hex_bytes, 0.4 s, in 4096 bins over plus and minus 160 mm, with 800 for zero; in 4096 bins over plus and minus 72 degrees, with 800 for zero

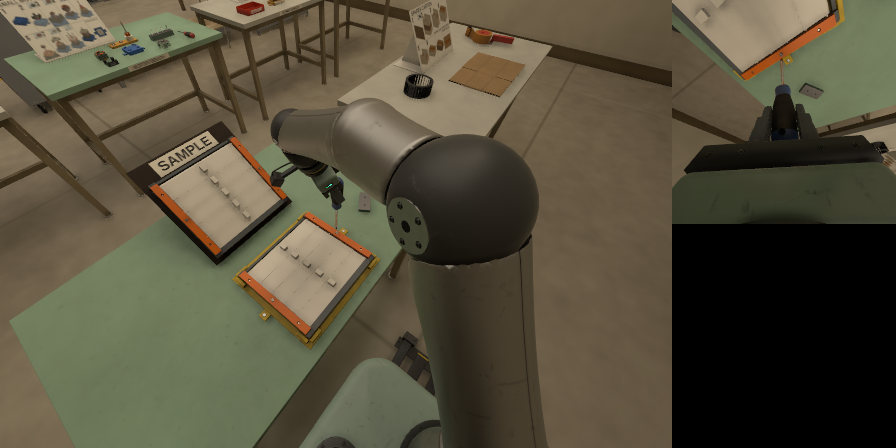R 0 493 457, 36 92 17, -43 0 90, 33. Base. Camera 712, 0 81 59, 100 0 0

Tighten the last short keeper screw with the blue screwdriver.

9AE71472D7C47FC769CAC800800800
